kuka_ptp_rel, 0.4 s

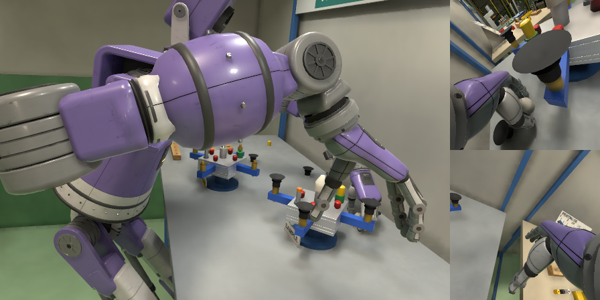R joints 108 94 -63 124 -99 72 -148, 433 -369 250, 0 0 -100, 100 0 0, 96, tips 15 -12 123, 21 106 124, 4 106 125, -13 107 122. L joints 109 33 -104 74 116 -41 -48, 577 74 17, 0 0 -100, -28 96 0, 48, tips 15 -15 124, 24 -78 126, 7 -79 126, -10 -40 66. Torso joints 415. Base. Camera 289 -795 468, -11 95 -31, 99 13 6

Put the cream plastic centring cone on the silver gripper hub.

R: PTP_REL {A1 0.11, A2 -0.03, A3 0.13, A4 -0.04, A5 0.10, A6 0.15, A7 -0.04}
L: PTP_REL {A1 0.10, A2 0.09, A3 -0.09, A4 0.15, A5 -0.01, A6 0.08, A7 0.04}
L: GRIP(46.9)
L: SET_thumb({thumb_x 0.0, thumb_y -1.8, thumb_z -0.5})
L: SET_index({index_x -0.2, index_y 1.5, index_z 0.0})
L: SET_middle({middle_x 0.0, middle_y 1.9, middle_z 0.1})
